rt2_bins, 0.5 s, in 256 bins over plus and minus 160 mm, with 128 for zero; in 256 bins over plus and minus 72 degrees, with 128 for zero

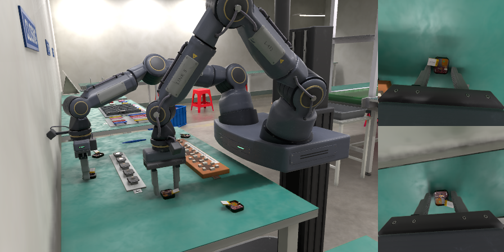R 677 -105 20, -1 0 -100, -5 -100 0, 49. L 473 131 20, 0 0 -100, 100 -3 0, 49. Base. Camera 693 865 388, -36 -90 -24, -92 38 -4

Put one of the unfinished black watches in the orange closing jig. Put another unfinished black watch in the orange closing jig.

0 128 128 128 128 128 128 184 128 128 128 128 128 128 184 128 128 128
